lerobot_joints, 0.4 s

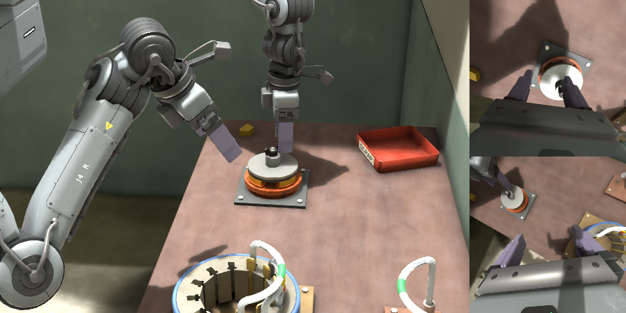R joints 19 4 -52 128 30 -110 171, 395 38 247, 39 31 -87, 61 -79 -1, 94. L joints 81 52 -99 94 -74 -6 -38, 482 321 98, 0 -1 -100, 18 -98 1, 61. Torso joints 499. Base. Camera 579 -861 740, -15 85 -50, 99 15 -3
{"right_j1.pos": 19.4, "right_j2.pos": 4.4, "right_j3.pos": -51.9, "right_j4.pos": 128.3, "right_j5.pos": 30.5, "right_j6.pos": -110.1, "right_j7.pos": 170.8, "right_grip.pos": 100, "left_j1.pos": 81.1, "left_j2.pos": 51.8, "left_j3.pos": -99.0, "left_j4.pos": 93.9, "left_j5.pos": -74.4, "left_j6.pos": -6.1, "left_j7.pos": -37.8, "left_grip.pos": 65, "t1.pos": 499.1, "forward.pos": 0.0, "left.pos": 0.0, "turn_left.pos": 0.0}

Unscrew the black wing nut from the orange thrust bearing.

{"right_j1.pos": 19.5, "right_j2.pos": 4.4, "right_j3.pos": -51.8, "right_j4.pos": 128.3, "right_j5.pos": 30.5, "right_j6.pos": -110.1, "right_j7.pos": 170.7, "right_grip.pos": 100, "left_j1.pos": 79.9, "left_j2.pos": 57.6, "left_j3.pos": -99.1, "left_j4.pos": 106.8, "left_j5.pos": -74.6, "left_j6.pos": -10.0, "left_j7.pos": -14.7, "left_grip.pos": 64, "t1.pos": 498.9, "forward.pos": -0.2, "left.pos": -0.2, "turn_left.pos": 0.0}
